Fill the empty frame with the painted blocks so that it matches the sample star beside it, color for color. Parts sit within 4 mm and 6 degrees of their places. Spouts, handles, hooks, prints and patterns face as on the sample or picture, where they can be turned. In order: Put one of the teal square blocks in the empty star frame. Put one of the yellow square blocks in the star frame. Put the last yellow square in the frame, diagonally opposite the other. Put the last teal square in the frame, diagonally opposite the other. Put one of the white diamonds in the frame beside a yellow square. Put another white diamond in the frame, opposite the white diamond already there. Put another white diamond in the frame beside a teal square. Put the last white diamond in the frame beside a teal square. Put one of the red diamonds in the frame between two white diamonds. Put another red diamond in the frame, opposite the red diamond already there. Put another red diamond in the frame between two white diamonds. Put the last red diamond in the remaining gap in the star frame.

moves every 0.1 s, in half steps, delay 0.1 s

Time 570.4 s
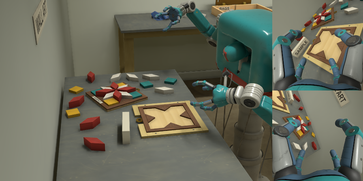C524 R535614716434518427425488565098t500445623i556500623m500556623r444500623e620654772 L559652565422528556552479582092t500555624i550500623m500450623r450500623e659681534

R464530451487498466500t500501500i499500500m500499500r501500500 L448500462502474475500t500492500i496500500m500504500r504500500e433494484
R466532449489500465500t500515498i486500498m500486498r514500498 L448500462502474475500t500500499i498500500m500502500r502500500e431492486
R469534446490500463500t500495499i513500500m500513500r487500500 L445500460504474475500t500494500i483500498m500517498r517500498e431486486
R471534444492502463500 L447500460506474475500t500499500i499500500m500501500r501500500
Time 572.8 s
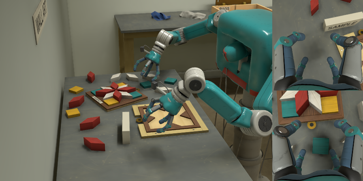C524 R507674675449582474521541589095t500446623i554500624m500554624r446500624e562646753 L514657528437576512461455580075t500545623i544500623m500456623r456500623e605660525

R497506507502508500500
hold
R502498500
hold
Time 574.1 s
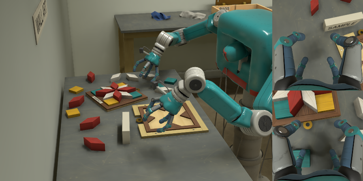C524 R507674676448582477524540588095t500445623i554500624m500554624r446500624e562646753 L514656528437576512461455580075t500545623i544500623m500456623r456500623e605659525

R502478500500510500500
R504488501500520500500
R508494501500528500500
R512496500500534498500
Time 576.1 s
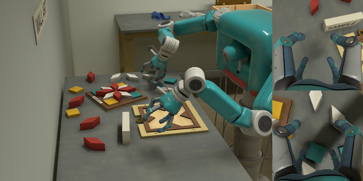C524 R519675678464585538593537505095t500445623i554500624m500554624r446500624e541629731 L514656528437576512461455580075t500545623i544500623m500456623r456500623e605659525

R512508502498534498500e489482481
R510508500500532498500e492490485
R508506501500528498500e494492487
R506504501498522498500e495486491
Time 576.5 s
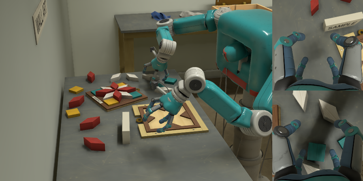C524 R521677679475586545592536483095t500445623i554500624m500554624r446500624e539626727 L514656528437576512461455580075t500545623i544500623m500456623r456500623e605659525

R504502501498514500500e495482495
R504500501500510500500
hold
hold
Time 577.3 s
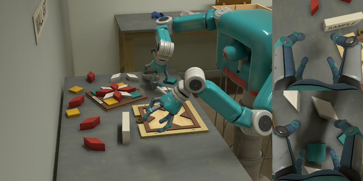C524 R521679679479586546590535475095t500445623i554500624m500554624r446500624e538622726 L514656528437576512461455580075t500545623i544500623m500456623r456500623e605659525

R498520500e497496496
R500514500e497494496
R502508500e498492498
Re498492498
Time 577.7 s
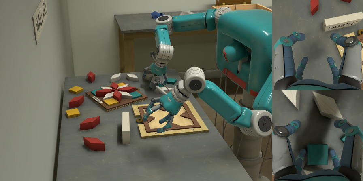C524 R521683678478587545590535476095t500445623i554500624m500554624r446500624e537621725 L514656528437576512461455580075t500545623i544500623m500456623r456500623e605660525

hold
hold
hold
Rm500491500r509500500
hold
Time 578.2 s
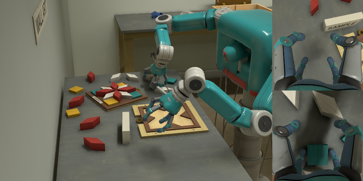C524 R521683679478587545590535475094t500445623i554500624m500553624r447500624e537620725 L514656528437576512461455580075t500545623i544500623m500456623r456500623e605660525

hold
hold
Rm500497500r502500500
Rm500496499r504500499
Rm500495499r505500499
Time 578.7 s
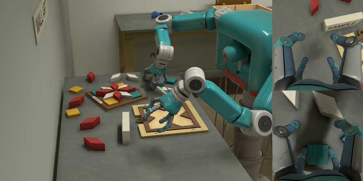C524 R521683679478587545590535475087t500445623i554500624m500546624r454500624e537620725 L514656528437576512461455580075t500545623i544500623m500456623r456500623e605660525

Rm500494499r506500499
Rm500494499r506500499
Rr506500499
hold
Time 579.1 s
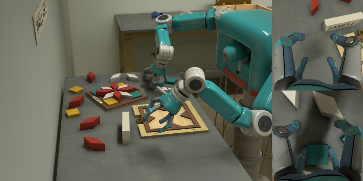C524 R521683679478587545590535475086t500445623i554500624m500545623r455500623e537620725 L514656528437576512461455580075t500545623i544500623m500456623r456500623e605660525

hold
R502488500
R502478500e498480500
R502462500e494454501
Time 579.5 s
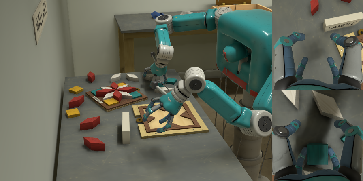C524 R521682678478587545590535475086t500445623i554500624m500545623r455500623e537620725 L514656528437576512461455580075t500545623i544500623m500456623r456500623e605660525

R502448502e494438501
R502434502e498432498
R502428500e500422498 Le500498502
R504438499e502430500
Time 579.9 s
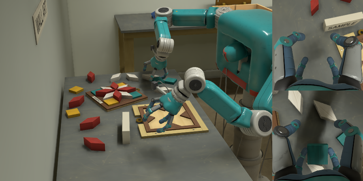C524 R521670678478587545590535475086t500445623i554500624m500545623r455500623e536603725 L514656528437576512461455580075t500545623i544500623m500456623r456500623e606659525

R502450502e506440497
R500460500e505452495
R502476502e504472499
R502486500
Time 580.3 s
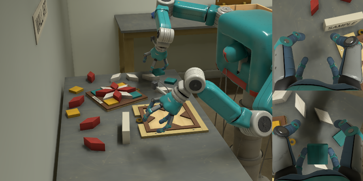C524 R521662679478587545590535475086t500445623i554500624m500545623r455500623e537595724 L514657528437577512461455580075t500545623i544500623m500456623r456500623e605660525

R502494500
hold
hold
B501500501
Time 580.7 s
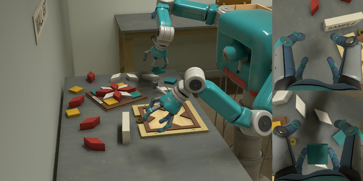C524 R521660678479587545590535475086t500445623i554500624m500545623r455500622e537593724 L514657528437576512461455580075t500545623i544500623m500456623r456500623e605660525

B509500510
B522501527
L497502496 B535502546
R495502495 L497504494502498498500 B545502557
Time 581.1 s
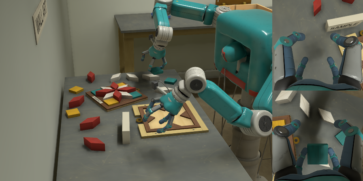C524 R516660674477587544591536478086t500445623i554500623m500545623r455500622e530593720 L514656523436576510458455579075t500545623i544500623m500456623r456500623e604660523

B548503560
R498498498 L500498498500500500500 B545505553
L502498498 B536506534
R504496502 B522508507
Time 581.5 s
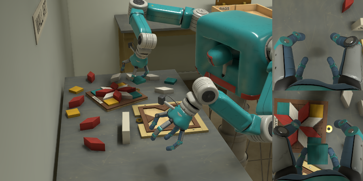C524 R489660640468587538594535499086t500445623i554500624m500545623r455500622e492593686 L521657492436577496441455567075t500545623i544500623m500456623r456500623e610660512

R505496509 L501492508
hold
R506494505
hold
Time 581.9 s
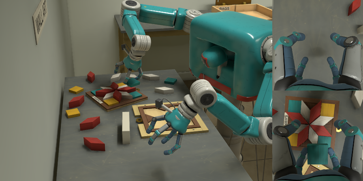C524 R488660641468587539593536497086t500445623i554500623m500545623r455500622e492593689 L517656493436577496442455568075t500545623i544500623m500456623r456500623e605660511

hold
hold
hold
hold
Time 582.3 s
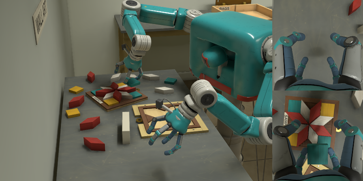C524 R487660641468587539593535497086t500445623i554500624m500545623r455500622e492593689 L517656493436577497442455568075t500545623i544500623m500456623r456500623e605660511

hold
hold
R504498496500496498500 B500500499
R505502490500490496500
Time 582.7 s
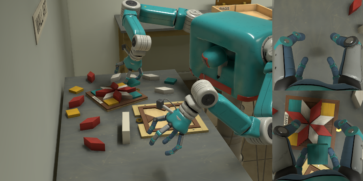C524 R487660640468587539594535498086t500445623i554500624m500545623r455500622e492593688 L517656492436577496442455568075t500545623i544500623m500456623r456500623e606660511

R509506485501484494500
R508512477501478492500 L498498500
R511516471501472490500
R517514467501466490500
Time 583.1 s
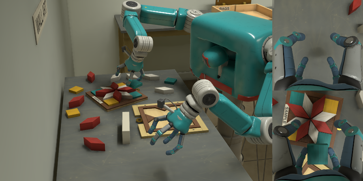C524 R489663636468588535595530511086t500445623i554500624m500545623r455500622e492595685 L517657492436577496442455568075t500545623i544500623m500456623r456500623e606659511

R519514464501464490500 L502496502
R520516462501464488500
R520514462499464488500
R521512464499464490500
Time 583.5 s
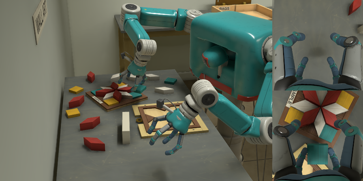C524 R492667627467591527590522537086t500445623i554500624m500545623r455500622e492597680 L517656492436577496442455568075t500545623i544500623m500456623r456500623e606659511

R523512464499464490500
R526510462499464490500
R525508464499464492500
R526508462499462492500
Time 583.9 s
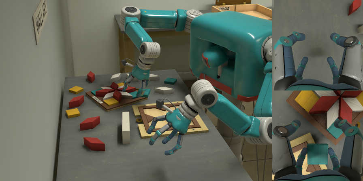C524 R497670619468593517579516560086t500445623i554500623m500545623r455500622e492600676 L517656492436577496442455568075t500545623i544500623m500456623r456500623e605659511

R528508462499462492500 L504496500
R529508463499464492500
R529506462499464492500
R529504462499462494500
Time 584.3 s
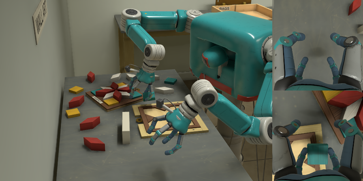C524 R503672610471595508560512579086t500445623i554500624m500545623r455500622e493601671 L517656492436577496442455568075t500545623i544500623m500456623r456500623e606659511

R531502465497462494500e504500476
R531500465497464494500
R533500465497464494500
R533500463496462496500
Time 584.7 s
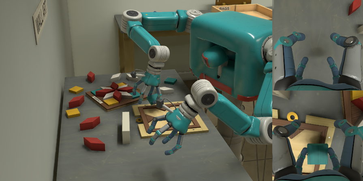C524 R510673602475597498536511593086t500445623i554500623m500545623r455500622e494602666 L517656492436577496442455568075t500545623i544500623m500456623r456500623e606659511

R535500463496462496500
R537498465494464495500
R537498465494464497500
R537498465494462497500
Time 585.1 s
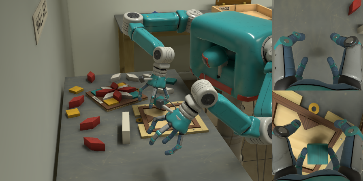C524 R517673594480597489509514599086t500445623i554500623m500545623r455500622e495603661 L517656492436577496442455568075t500545623i544500623m500456623r456500623e606659511

R537498465492462497500
R539498465492464497500
R541498466492464499500
R539498465492464499500
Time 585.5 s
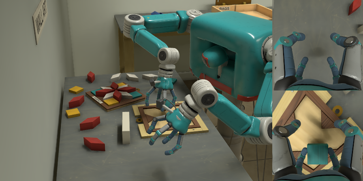C524 R526674586486597479482519597086t500445623i554500624m500545623r455500622e497605657 L517656492436577496442455568075t500545623i544500623m500456623r456500623e606659511

R539500467490464501500
R541500468490464501500
R543502468490464501500
R543502468490464501500
